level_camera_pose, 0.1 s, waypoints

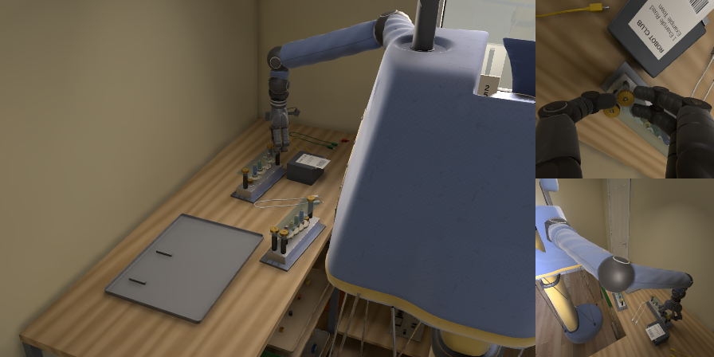R 45 1013 1985, -1 100 1, 22 1 -98, 23, tips 0 -23 159, 15 22 160, -15 22 160. Base. Camera 1127, 0 50 87, 100 -1 0
R511753746499600501522501402023t500500500i500500500m500500500 B500500500

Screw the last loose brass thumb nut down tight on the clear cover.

R511753746499600501520501402014t500505500i500495500m500495500
